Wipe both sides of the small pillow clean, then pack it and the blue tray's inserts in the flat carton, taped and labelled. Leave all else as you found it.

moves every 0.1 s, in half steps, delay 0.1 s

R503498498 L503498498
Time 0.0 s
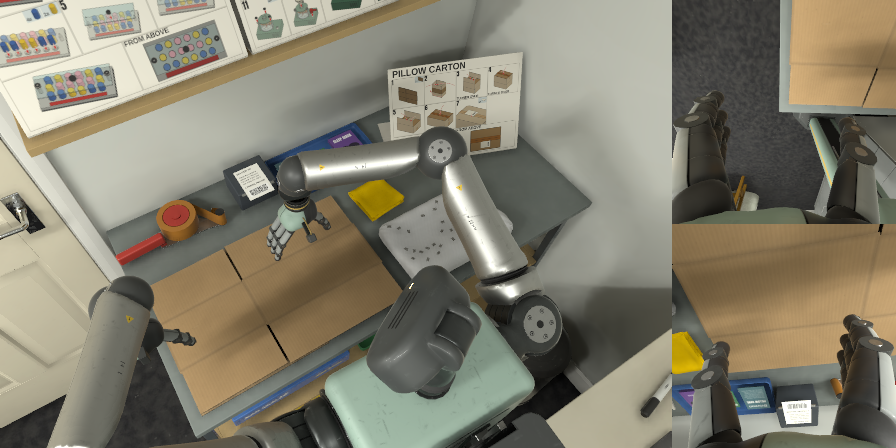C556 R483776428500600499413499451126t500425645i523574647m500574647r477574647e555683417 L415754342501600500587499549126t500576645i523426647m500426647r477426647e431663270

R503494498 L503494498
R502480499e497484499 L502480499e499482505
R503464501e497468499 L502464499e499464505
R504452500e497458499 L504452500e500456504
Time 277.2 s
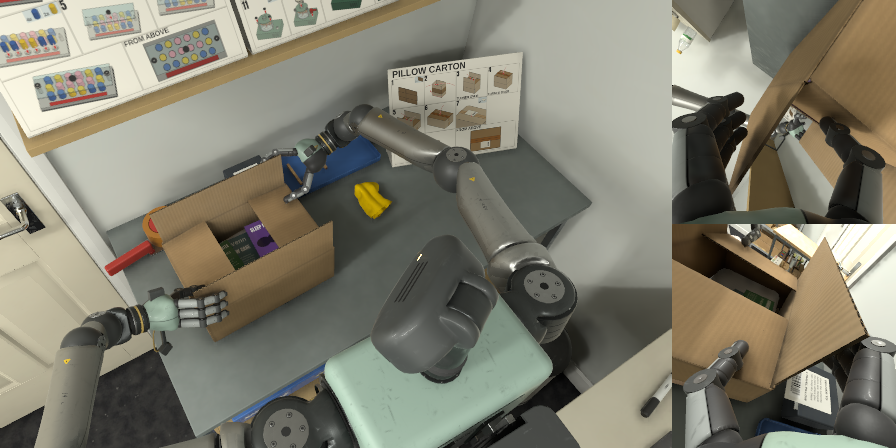C556 R467765463422537449438446557085t500449645i523552646m500552647r477552646e572715434 L436765381578536550438553558086t500551645i523447646m500448646r477448647e406708272

R511504491527488514500t500496499 L498502508468488486500
R510498489531488517500t500494499 L499496510467484484500t500505500
R509496488533486516500t500493499 L499496510466484483500t500506499
R506496487533484516500t500491499 L497496511466484483500t500507499r500502500
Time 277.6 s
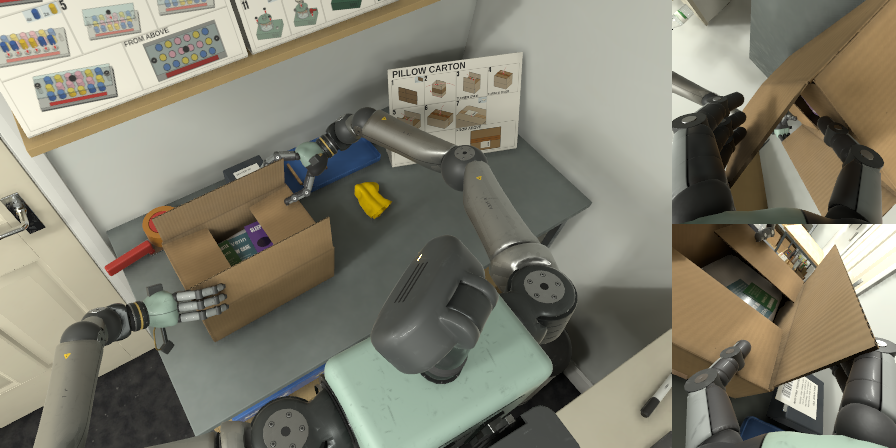C556 R468765461422538450440433543083t500451645i523553646m500552647r477552646e576714435 L435765383578538550439566544085t500550645i523447646m500448646r477446646e405708274

R506496487533484516500t500490499 L498494513465484484500t500508499r500504500
R508496486534484517500t500490499i500496501 L498494515464484482500t500509499
R509498483535484516500t500489499i500495501 L498496515465482484500t500509499r500506501
R509500480534482514500t500489499i500494501 L498498515463482485500t500510499r500507501
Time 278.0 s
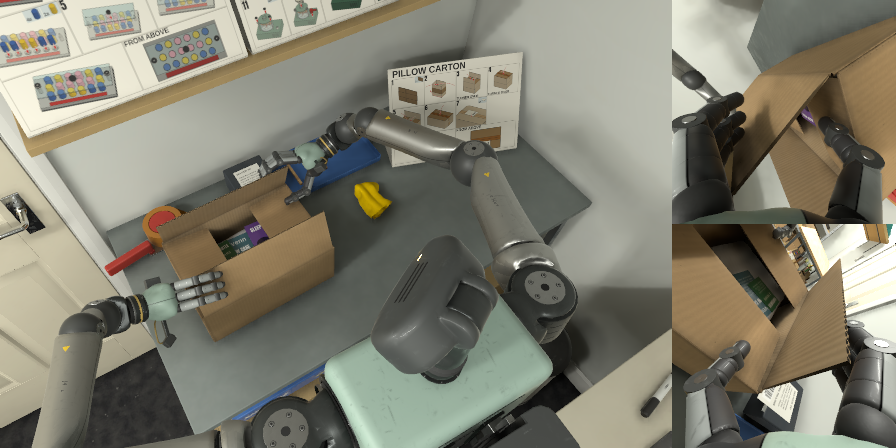C556 R469763458423540451445419521084t500450645i523556646m500552647r477552646e580712436 L435763386577540549444580522085t500550645i523447646m500448646r477444646e405708276

R509500480535482512500t500488499i500493501e514474503 L498498515464482487500t500510499r500507501
R508504481534482510500t500488499e508470502 L496500516465482488500t500510499r500507501
R508506481534482510500t500487499i500494501 L496502516463480489500t500510499r500507501
R508506481535482507500t500487498 L498504515464482491500t500511499
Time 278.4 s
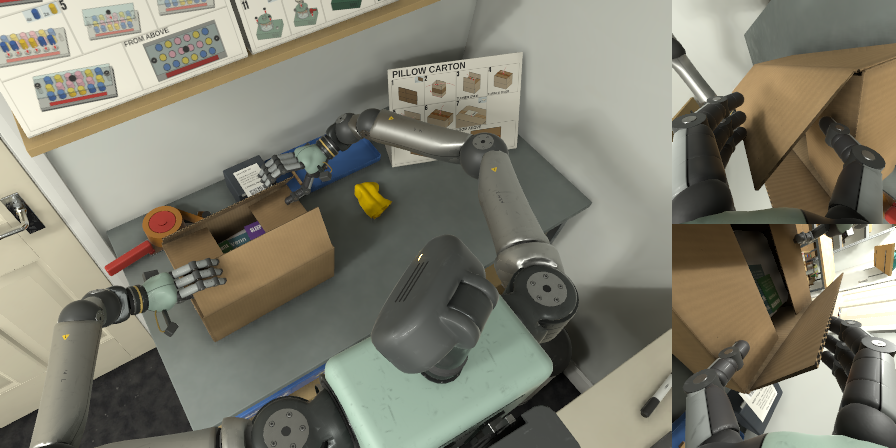C556 R470762455425545452451413494085t500449645i523553647m500552647r477552646e584706437 L434762389575545548451587496086t500551645i523447646m500448646r477447646e404707280

R509508483531482505500t500487498 L499506514468484493500
R506508487523486503500t500487498 L499506510475486497500
R507510491514492501500t500487498i500495500 L500508507483490499500t500511498r500505500
R506510494509496499500i500499499 Lr500498499
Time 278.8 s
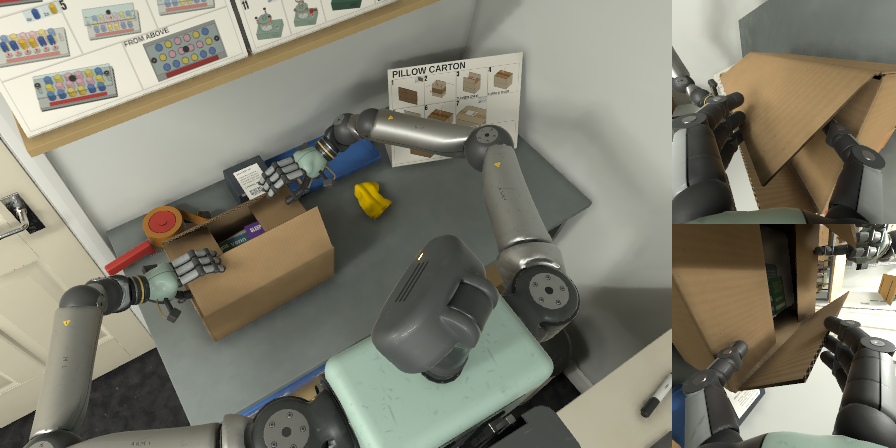C556 R470762452428551454457414471087t500447645i523551647m500553647r477552646e585701437 L433762392572552546456586473087t500552645i523447646m500448646r477451647e404706284

Ri500503499 L501506502495498499500r500496499
Rt500487498 L500506500r500496500
Ri500503500 Lt500512499m500500501
Ri500501500 Lt500511499i500501500m500501501
